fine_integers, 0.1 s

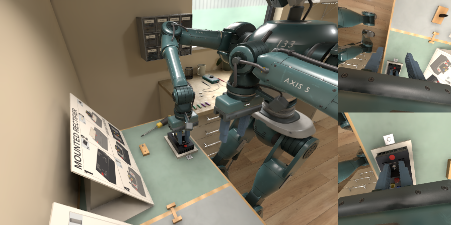R 409 -52 57, -1 0 -100, 100 -1 -1, 20. L 361 152 223, 1 0 -100, 100 1 1, 51. Base. Camera 647 416 528, -31 -79 -54, -92 39 -5
40884,-5193,5685,-22259,-22132,117,1990,36134,15218,22324,22106,22285,103,5053,0,0,0

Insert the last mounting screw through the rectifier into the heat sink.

40883,-5189,5888,-22263,-22128,110,1990,36122,15240,22342,22104,22284,102,5053,-10,14,0
